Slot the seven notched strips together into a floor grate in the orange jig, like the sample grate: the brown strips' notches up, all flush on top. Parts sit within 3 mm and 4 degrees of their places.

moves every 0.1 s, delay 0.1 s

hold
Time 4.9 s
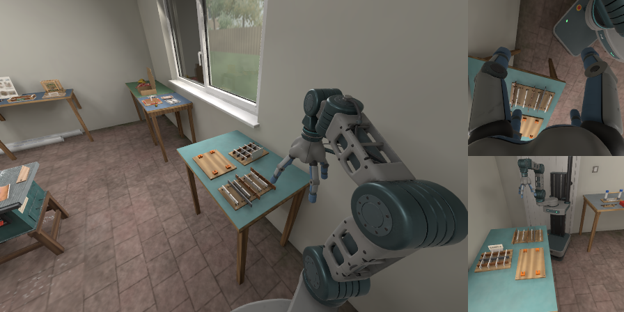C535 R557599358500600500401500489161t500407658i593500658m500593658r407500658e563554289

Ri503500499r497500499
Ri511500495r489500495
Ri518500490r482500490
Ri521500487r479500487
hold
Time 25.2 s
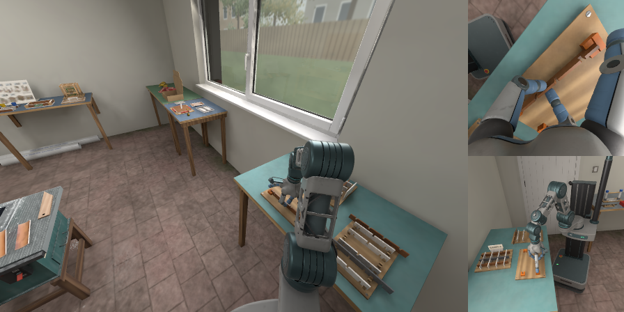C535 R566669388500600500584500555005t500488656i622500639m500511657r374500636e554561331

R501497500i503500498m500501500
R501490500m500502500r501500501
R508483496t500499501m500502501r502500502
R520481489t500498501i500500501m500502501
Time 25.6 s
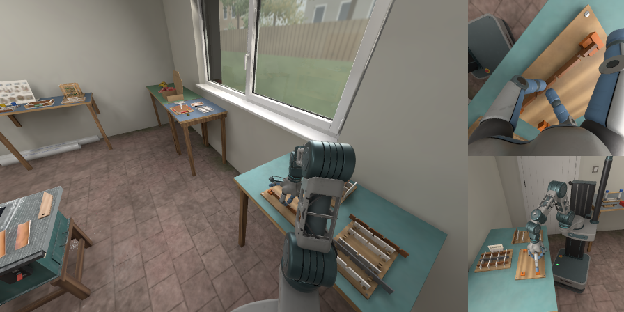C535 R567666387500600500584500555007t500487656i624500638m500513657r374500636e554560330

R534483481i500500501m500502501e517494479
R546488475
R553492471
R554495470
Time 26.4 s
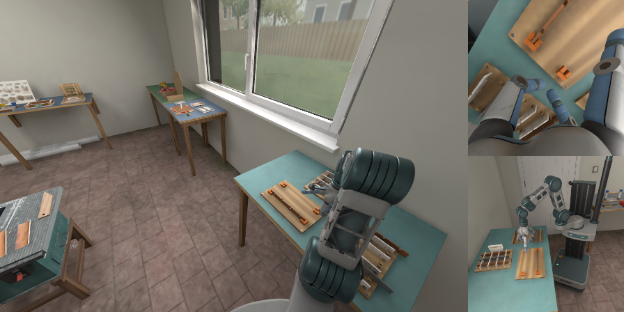C535 R606658366499600500584500555011t500485657i624500638m500515658r375500638e570557314

R554499470
R554499470
R554500470
R555501470
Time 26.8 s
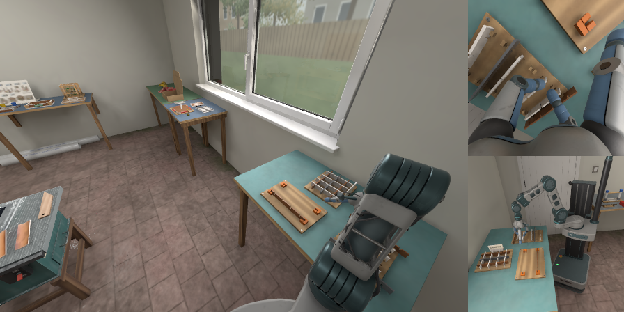C535 R629658353499600500583501555011t500485657i624500638m500515658r375500638e582558309

R555501470
R554501469
R551502471
R543503476
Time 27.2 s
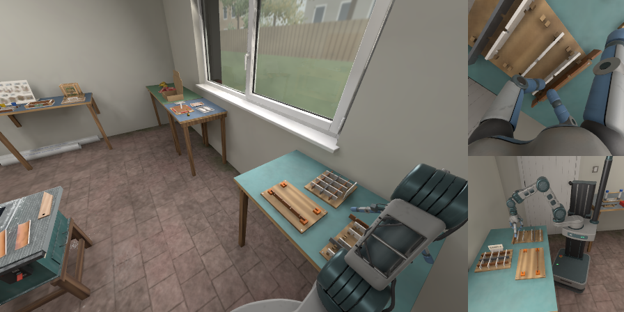C535 R652659340499600500584501555011t500485657i624500638m500515658r375500638e596562305

R533504482
R521506488
R511506494
hold
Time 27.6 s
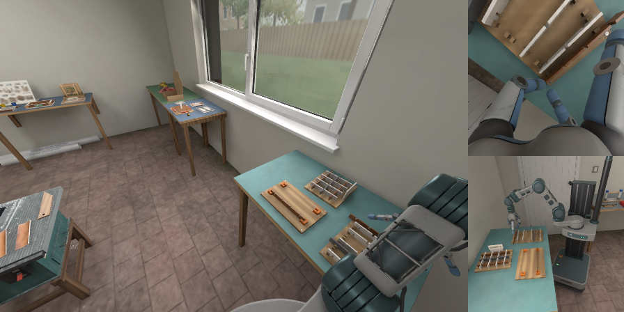C535 R665661333499600500584501555011t500485657i624500638m500515658r375500638e606566303

R500501500
hold
hold
hold
R500506500
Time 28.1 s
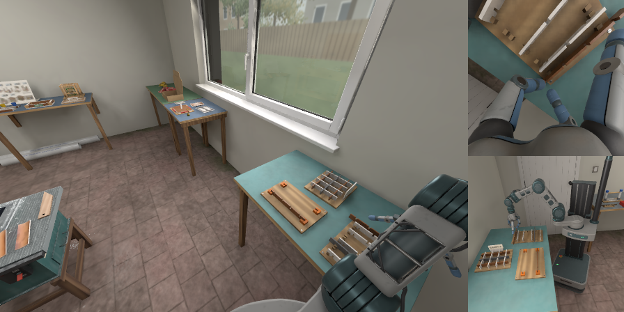C535 R665661332500600500584500555011t500485657i624500638m500515658r375500638e606567303

R500512500
R500515500
R499514500
R499510500
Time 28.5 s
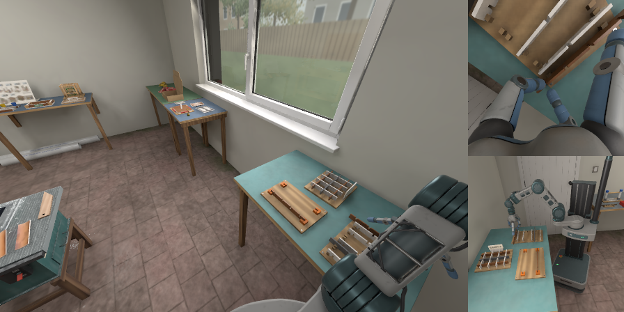C535 R665666332500600500584500555011t500485657i624500638m500515658r375500638e608568303

R500507500
hold
hold
hold
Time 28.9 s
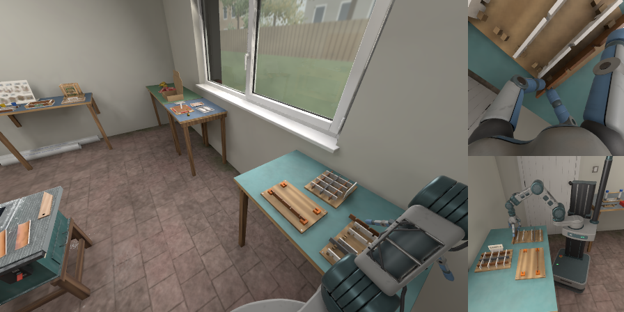C535 R665669332500600500584500555011t500485657i624500638m500515658r375500638e609569304

Rt500505500m500495500
hold
Rt500505500m500495500
Rt500505500m500494500
Rt500504498m500493497r501500501
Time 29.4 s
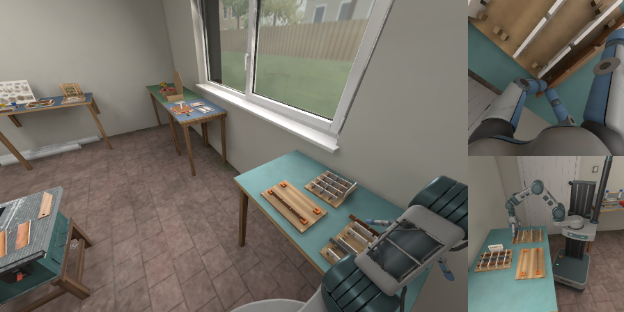C535 R665669332500600500584500555003t500489658i624500638m500511658r375500638e609569304

Rt500513492i497500503m500480487r505500504
Rt500521485i494500505m500468475r507500506
Rt500523483i493500506m500466472
Rt500523484i493500506m500466473r507500505
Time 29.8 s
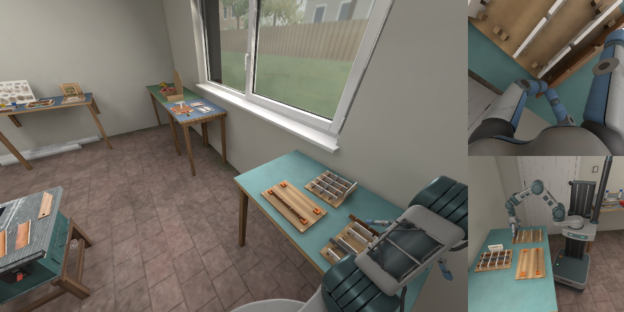C535 R665669332500600500584500555000t500492657i622500640m500509657r379500641e609569304

Rt500522485i493500505r507500505
Ri493500505r507500505
Ri493500505r507500505
Ri493500505r507500505
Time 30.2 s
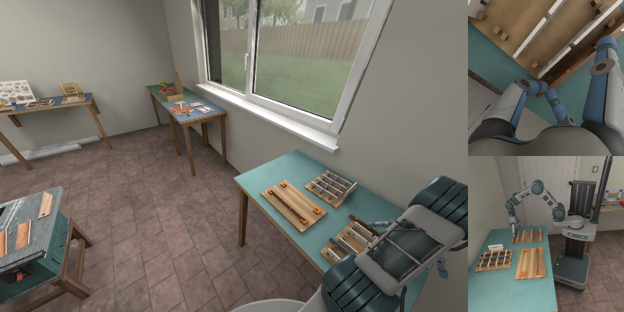C535 R665669332500600500584500555000t500492656i614500647m500508657r387500647e609569304

Ri493500505r507500504
R500500500500500499500t500521487i511500491r490500492
Ri512500491r488500491
Ri512500490r487500490
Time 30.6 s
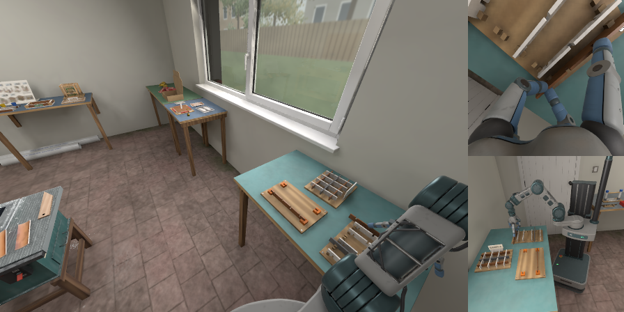C535 R665669332500600500584500555000t500492656i611500648m500508657r393500650e609569304

Ri510500491r488500490
Ri506500495
Ri503500497
hold
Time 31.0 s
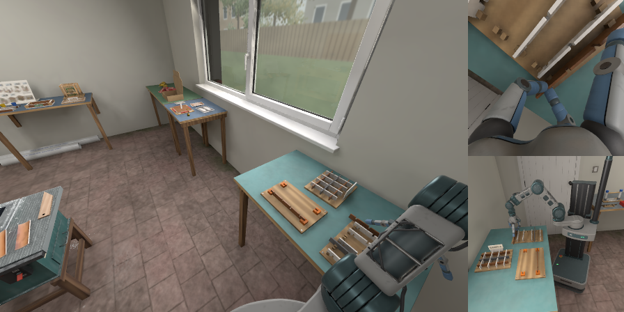C535 R665669332501600500584500555000t500492657i625500637m500508657r377500638e608569304

hold
hold
hold
R499492500
R497484501
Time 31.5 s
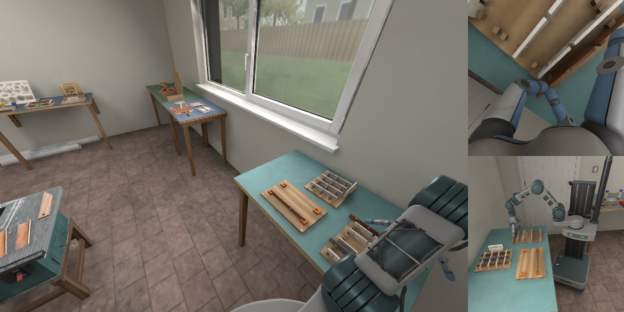C535 R665668332500600500584500555000t500492657i626500636m500508657r374500636e608569304

R489477508
R479474517
R465478528
R455486535500500501500e472489508
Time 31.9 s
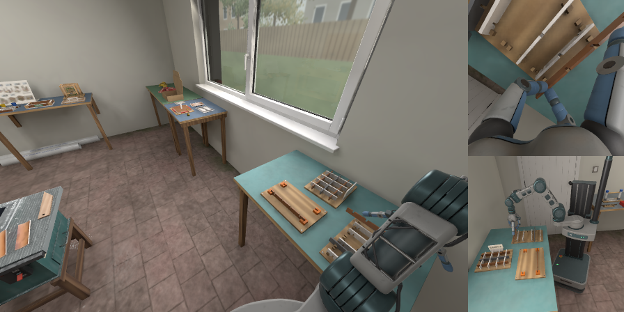C535 R659659337501600500584499555000t500492657i626500636m500508657r374500636e603565304

R450492539501500501500
R450495538
R449497539501500501500
R449499540
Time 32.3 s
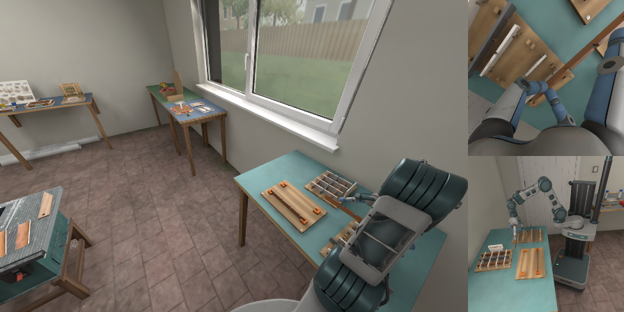C535 R638655353500600501584499555000t500492657i626500636m500508657r374500636e590561308

R449500539501499502500
R449501539
R450502539501500501500
R451504538
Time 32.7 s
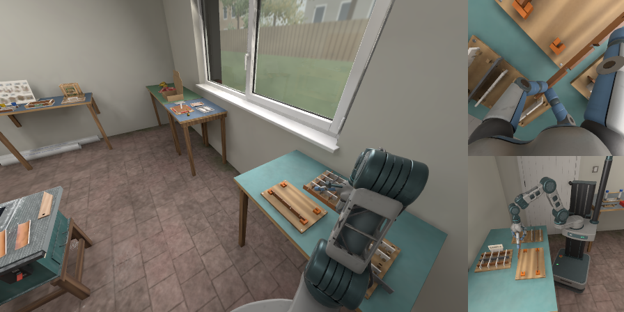C535 R616656370499600502583500555000t500492657i626500636m500508657r374500636e580560316

R457507533501500501500
R467511525
R481514515
R491514507
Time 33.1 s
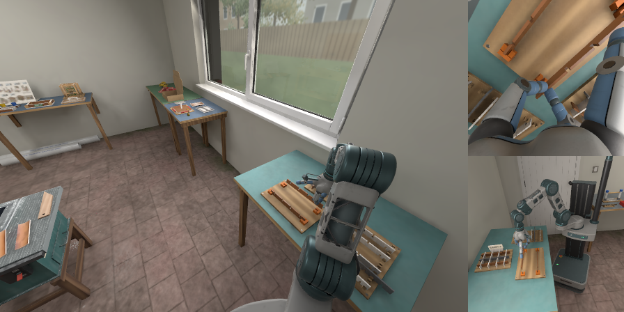C535 R601659382498600502584500555000t500492657i626500636m500508657r374500636e572561324

R498509502
hold
hold
hold
